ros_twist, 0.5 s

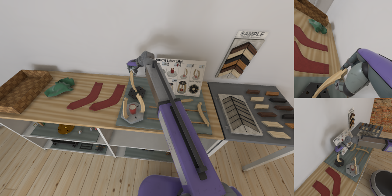R 775 383 267, 13 13 -98, 53 83 18, 10, tips 15 24 122, 16 65 123, 6 34 78, -8 29 71, -17 31 63. Base. Head 7 49. Camera 34 182 852, 65 8 -75, 12 -99 0

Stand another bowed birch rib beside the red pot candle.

twist: {linear: {x: -0.126, y: 0.075, z: -0.001}, angular: {x: 0.09, y: 0.02, z: 0.91}}
gripper: {position: 0.000}
thumb: {thumb_x: 0.000, thumb_y: 0.000, thumb_z: 0.000}
index: {index_x: 0.000, index_y: 0.000, index_z: 0.000}
middle: {middle_x: 0.000, middle_y: 0.000, middle_z: 0.000}
ring: {ring_x: 0.000, ring_y: 0.000, ring_z: 0.000}
little: {little_x: 0.000, little_y: 0.000, little_z: 0.000}
cmd_vel: {linear: {x: 0.000, y: 0.000}, angular: {z: 0.000}}
head: {pan: 0.00, tilt: 0.00}
